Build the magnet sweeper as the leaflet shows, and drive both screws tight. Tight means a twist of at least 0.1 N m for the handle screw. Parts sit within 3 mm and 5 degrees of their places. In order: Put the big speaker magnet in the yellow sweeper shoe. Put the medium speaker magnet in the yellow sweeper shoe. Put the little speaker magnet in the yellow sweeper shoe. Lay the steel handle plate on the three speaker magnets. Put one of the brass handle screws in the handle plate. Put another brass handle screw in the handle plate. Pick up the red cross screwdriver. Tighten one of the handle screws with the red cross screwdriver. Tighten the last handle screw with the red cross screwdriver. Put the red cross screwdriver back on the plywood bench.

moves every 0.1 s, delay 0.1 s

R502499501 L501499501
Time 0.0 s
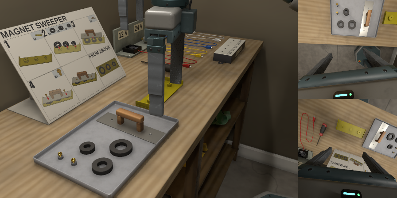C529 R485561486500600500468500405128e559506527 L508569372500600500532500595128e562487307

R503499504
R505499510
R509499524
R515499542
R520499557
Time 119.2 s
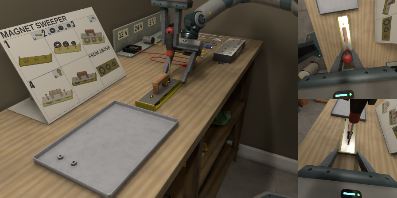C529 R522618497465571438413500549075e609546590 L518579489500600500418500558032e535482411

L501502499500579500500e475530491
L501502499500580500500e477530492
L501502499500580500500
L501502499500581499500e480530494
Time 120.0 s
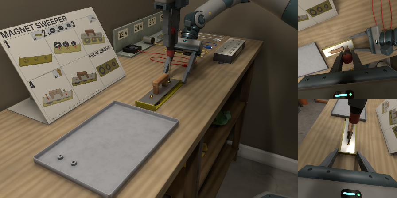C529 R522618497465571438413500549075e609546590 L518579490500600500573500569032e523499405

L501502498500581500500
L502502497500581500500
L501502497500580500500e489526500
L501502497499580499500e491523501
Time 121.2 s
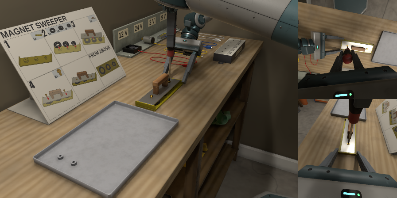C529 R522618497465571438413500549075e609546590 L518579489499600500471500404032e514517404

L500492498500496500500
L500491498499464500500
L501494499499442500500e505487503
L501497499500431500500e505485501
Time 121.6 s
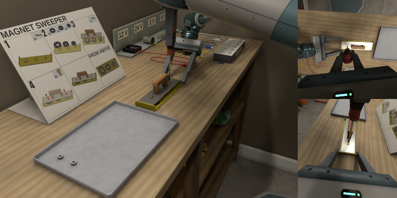C529 R522618497465571438413500549075e609546590 L518578489500600499478499403032e514517404

L502498499500427500500
L501498499500424500500e506484501
L501499500500423500500
L501499500500422500500e507483502
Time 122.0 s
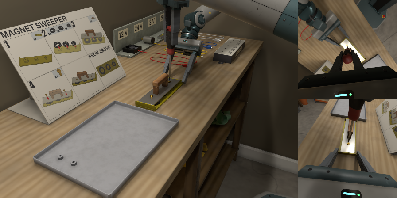C529 R522618497465571438413500549075e609546590 L518577489500600499565499424032e517511404

L501499500500421500500
L500499499500421500500e508482502
L500499499500421500500
L500498499500421501500e511480503
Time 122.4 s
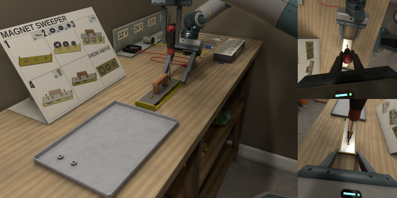C529 R522618497465571438413500549075e609546590 L518578490501600500600499491032e519506404

L500499499500421501500
L500498499500421500500e513478504
L500499499501422500500
L500499499501422500500e514477506
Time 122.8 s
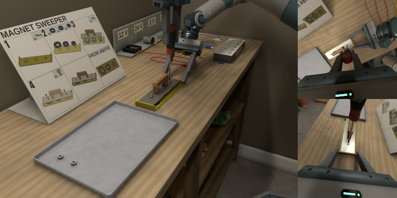C529 R522618497465571438413500549075e609546590 L518578490500600500561500579032e523497405

L500499498500421500500
L500498498500421500500e518476508
L500498498500421500500
L500499498500421501500e521476511
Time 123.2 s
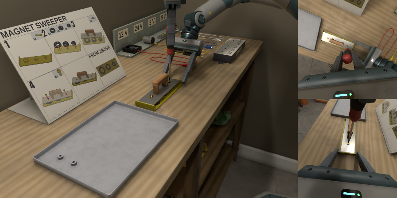C529 R522618497466571438413500549075e609546590 L518578490500600500488500599032e527491407

L500499498500421501500
L500499497500421500500e524476514
L500500497500435500500
L500501498500458500500
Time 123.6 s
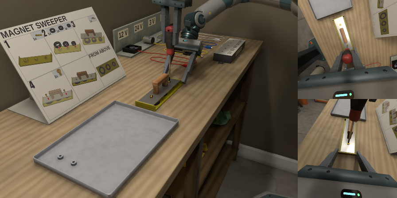C529 R522618497466571438413500549075e609546590 L518578489500600500416500554032e535483410

L501503498
L501505499
L501505498501498501500
hold
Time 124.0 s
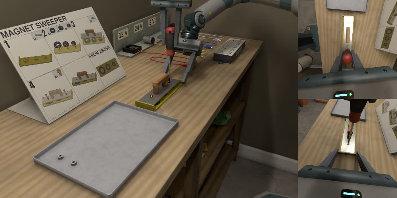C529 R522618497466571438413500549075e609546590 L517579489500600500405500530032e538480412

hold
hold
hold
L500502499499525500500e481520494
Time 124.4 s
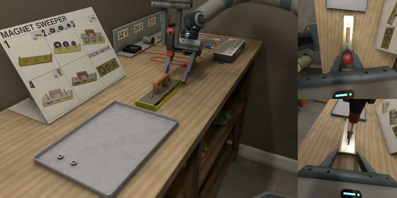C529 R522618497465571438413500549075e609546590 L518579489500600501405500530032e538480412

L500502499499550500500
L499502499500569500500
L499502499500576499500e471535489
L500502499500579499500
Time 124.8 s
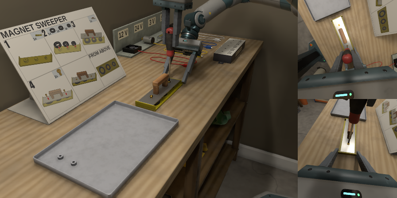C529 R522618497465571438413500549075e609546590 L518579489499600500432500574032e532485409

L501502499500580499500e479531494
L501502499500580499500
L501502499500580499500e482529496
L501502499500580499500
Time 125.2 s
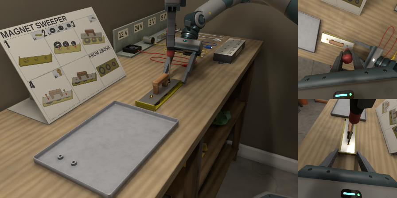C529 R522618497465571438413500549075e609546590 L518579490500600500525500597032e524497406

L501502498500580499500e485527498
L502502498500581500500
L502502498500581500500
L502502498500580500500e488526500
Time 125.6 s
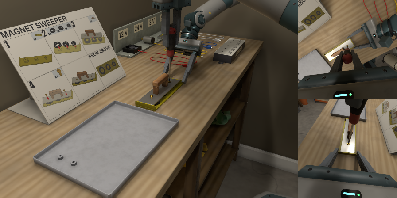C529 R522618497465571438413500549075e609546590 L518579490500600500586500551032e521502405

L501502497500580499500
L501502497500579499500e491522501
L501502497499578499500
L501502497499577500500
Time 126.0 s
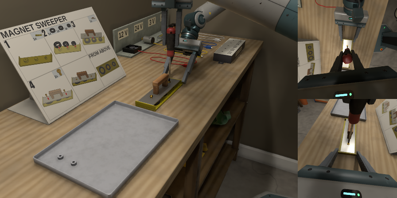C529 R522618497465571438413500549075e609546590 L518579490500600500594500465032e517509404

L501502497499577500500e494520502
L500502497499577500500
L500502497499576500500e495518502
L500502497499576500500
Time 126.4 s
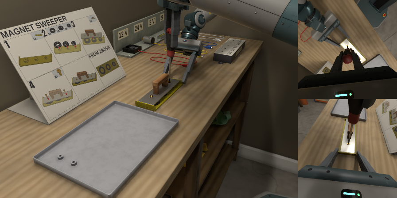C529 R522618497465571438413500549075e609546590 L518580489500600500535500406032e515515404

L499502497499576500500e496516503
L499499497499561500500
L499495497500536500500
L500493498500500500500
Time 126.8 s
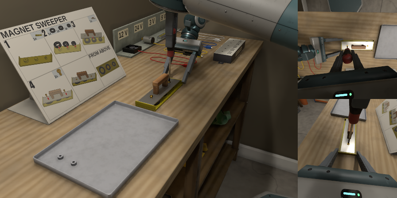C529 R522618497465571438413500549075e609546590 L518580489500600500460500408032e514519404

L501492498500467500500e503491502
L502493499499443500500e504488501
L502496499500431500500e505485503
L501498500500427500500e505486501
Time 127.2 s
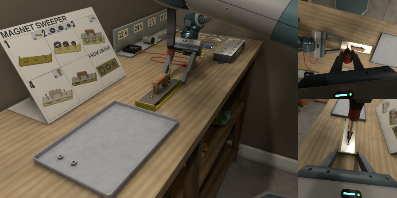C529 R522618497465571438413500549075e609546590 L518578489500600500504500400032e515516404

L501499499500424500500
L501498500500423500500e506485501
L501499499500422500500
L501498500500422500500e507482502
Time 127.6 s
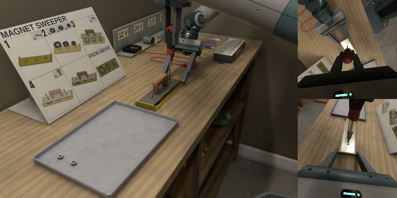C529 R522618497465571438413500549075e609546590 L518578489500600500571500430032e516512404

L501499499500421500500
L500499500500421500500e508482502
L500499499500421500500
L500499499500421500500e510481503
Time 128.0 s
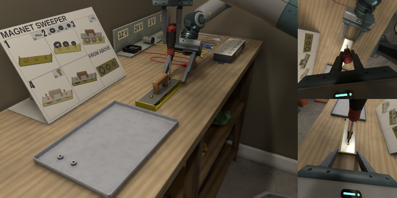C529 R522618497465571438413500549075e609546590 L518578490500600500598500522032e519505404

L499499499500421500500
L499499499500421500500e513478504
L500498498500421500500
L500498498500421500500
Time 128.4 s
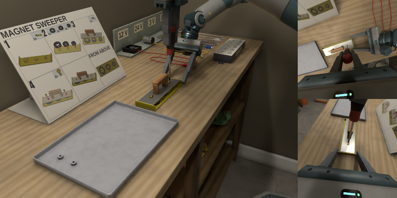C529 R522618497465571438413500549075e609546590 L518578490501600500544500590032e523497405

L500498498500422501500e516477507
L500499498500422501500
L500499498500421501500e520475509
L500499498500421500500
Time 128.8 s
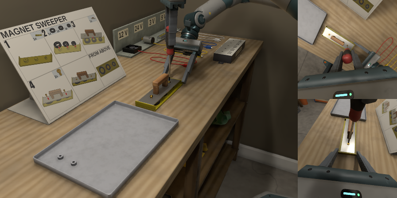C529 R522618497465571438413500549075e609546590 L517578489500600500469500595032e527491407

L500499498501421500500e523476512
L500499498501432500500
L501501498500456501500
L501503498500478501500
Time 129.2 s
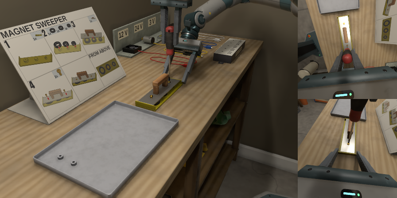C529 R522618497465571438413500549075e609546590 L517578489500600500409500541032e534483410

L501505498
L501505498
hold
hold
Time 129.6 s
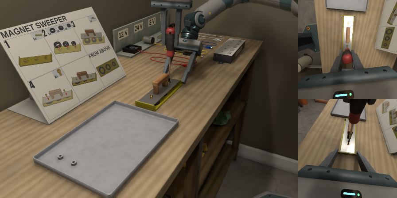C529 R522618497465571438413500549075e609546590 L518580489500600500405500530032e536482411

hold
L500502499500525500500
L500502499500549500500e482520495
L500502499500569500500
L500502499500576500500e476528491
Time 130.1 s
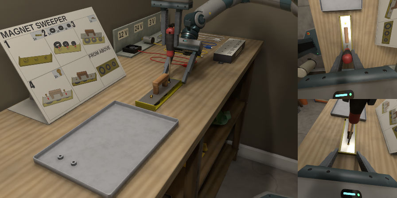C529 R522618497465571438413500549075e609546590 L518580489499600500413500549032e534484410

L500502499500579500500
L500502499500579500500e478530494
L501502499500579499500
L501502499500579499500e482529496
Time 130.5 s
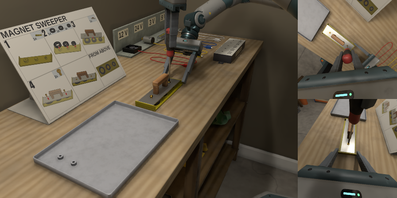C529 R522618497465571438413500549075e609546590 L518580490499600500480500598032e527492407

L501502499500580499500
L501502499500580499500e485528498
L502502498500580500500
L502502498500580500500e487526499
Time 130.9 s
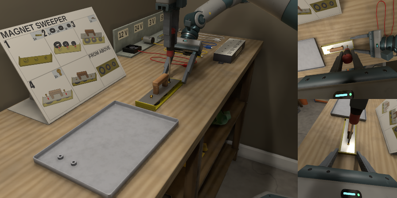C529 R522618497465571438413500549075e609546590 L518580490500600500564500577032e522500405

L502502498500580499500
L501502498499580499500e489525500
L501502497499580499500
L501502497500579499500e492521501
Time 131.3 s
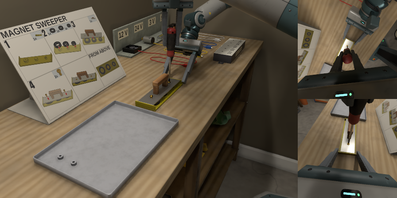C529 R522618497465571438413500549075e609546590 L518580490500600500600500499032e518507405

L501502497500578499500
L501502497500575499500
L501502497499556500500
hold
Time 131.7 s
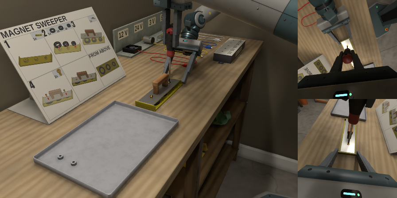C529 R522618497465571438413500549075e609546590 L518580489500600500564500423032e516513404

hold
hold
hold
hold
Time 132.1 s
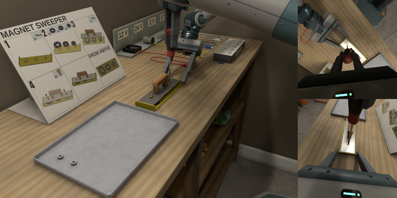C529 R522618497465571438413500549075e609546590 L518580489500600500541500409032e515515404

L500502498499511499500e500503502
L500502498499520499500
L500502498499527500500
L500502498500530500500
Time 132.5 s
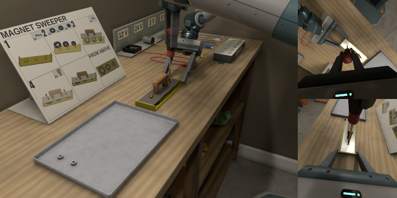C529 R522618497465571438413500549075e609546590 L518580489500600500532500405032e515516404

L500502497500531500500
L500502497500532500500e498507502
L500502498500532500500
L500502498499531500500
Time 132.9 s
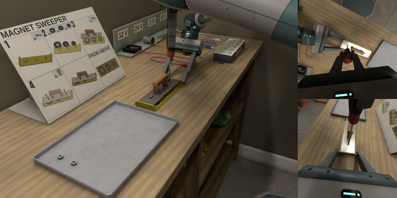C529 R522618497465571438413500549075e609546590 L518580489500600500499500400032e514518404

L500502498499531500500
L500502498500531500500
L500502497500532500500
L500502497500532500500e498507501
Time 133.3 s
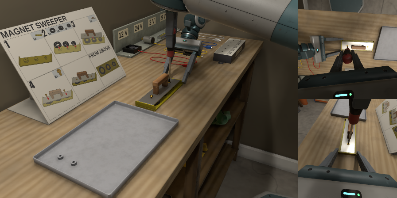C529 R522618497465571438413500549075e609546590 L518580489500600500465500406032e514519405

L500502498500532500500
L500502498499531500500
L500502498499531500500
L500502498499531500500
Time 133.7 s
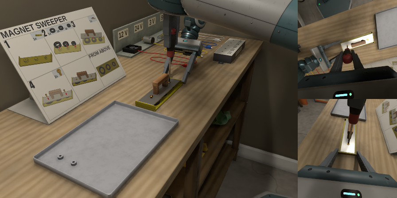C529 R522618497465571438413500549075e609546590 L518580489500600500435500424032e513521404

L500502498500532500500
L500502498500530500500e499506502
L501499499500499500500
hold
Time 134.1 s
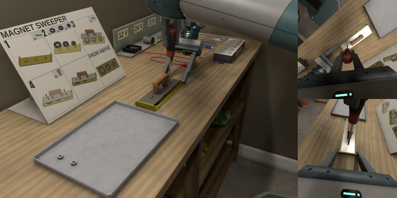C529 R522618497465571438413500549075e609546590 L518580489500600500414500450032e513523405

hold
hold
hold
L500491498500499500500
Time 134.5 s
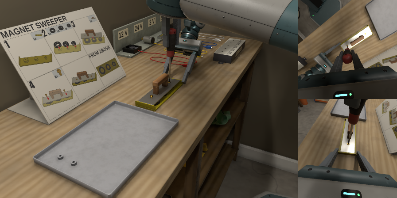C529 R522618497465571438413500549075e609546590 L518580489500600500418500442032e513522405

L500484498500495500500
L500478498500477500500
L501477499500458500500
L501477498501442501500e506479500
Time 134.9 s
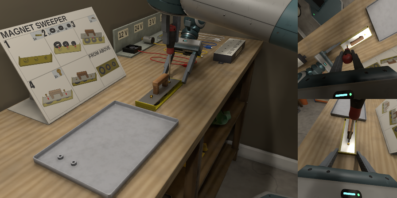C529 R522618497465571438413500549075e609546590 L518576489500600500423500436032e514520405

L500477496501435501500e507476498
L498477494501432501500e507475495
L496479491500431500500e507476493
L494482488500431500500e506478491
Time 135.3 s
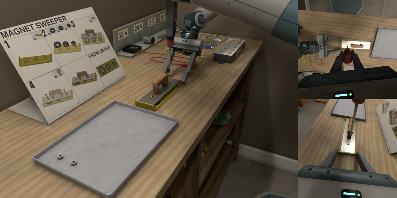C529 R522618497465571438413500549075e609546590 L518569489499600500481500402032e516513404

L493484485500431500500e506479488
L492487483500431500500e505481485
L491491481500431500500e505482484
L491494480500431500500e504484483
